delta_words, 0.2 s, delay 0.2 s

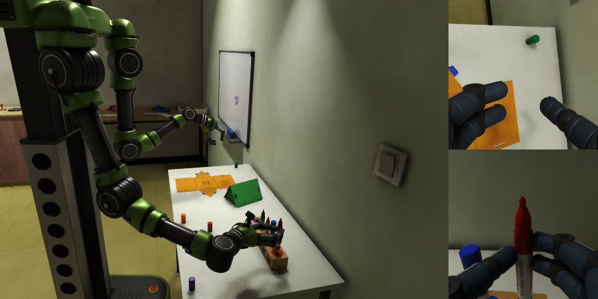R 187 557 767, 93 12 35, 36 -4 -93, 10, tips 0 -13 145, 12 15 146, -12 13 147. L -25 478 1476, 40 84 36, 90 -43 0, 29, tips 0 24 145, 12 -22 146, -12 -22 146. Base. Camera 1458, 1 34 94, 100 -3 0

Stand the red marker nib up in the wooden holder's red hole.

R right 2 down 12 away 6 tipnear 1 tipleft 1 close 10t500516494i500486494m500483492 L right 0 open 1t500500501i500500500m500500500 B500500500
